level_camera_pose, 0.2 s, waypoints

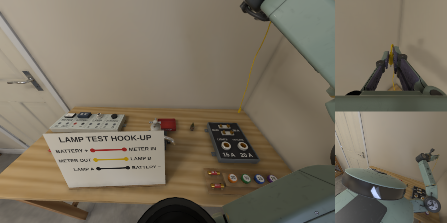R 347 -37 504, 66 8 75, 75 0 -66, 11. Base. Head 10 40. Camera 548, 0 64 77, 100 0 0
R587491376566508575575500434011 B500500500 E500500

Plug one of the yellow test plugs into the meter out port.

R587491376566508575575500434000
